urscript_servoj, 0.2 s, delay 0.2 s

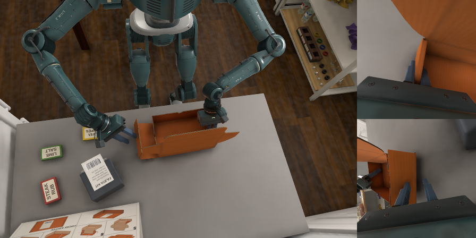R joints 55 57 -71 89 106 -46 6, 519 -215 52, 27 63 -73, 23 -78 -59, 33. L joints 62 33 -86 97 32 -71 75, 549 122 28, 57 2 -82, 3 -100 -1, 9. Torso joints 418. Base. Camera 850 -158 1035, -36 14 -92, 17 98 8
servoj([0.9514, 0.9976, -1.2449, 1.5516, 1.8464, -0.8103, 0.0984]) # right
rq_move(178) # right
servoj([1.0827, 0.5680, -1.4926, 1.6938, 0.5518, -1.2403, 1.3058]) # left
rq_move(234) # left
set_torso([0.418])
set_base([0.000, 0.000, 0.0000])

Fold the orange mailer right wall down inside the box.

servoj([0.8691, 0.9236, -1.1188, 1.4340, 2.1169, -0.8967, -0.1547]) # right
rq_move(165) # right
servoj([1.0724, 0.5629, -1.4996, 1.6895, 0.5244, -1.2345, 1.3245]) # left
rq_move(255) # left
set_base([0.000, 0.000, -0.0004])
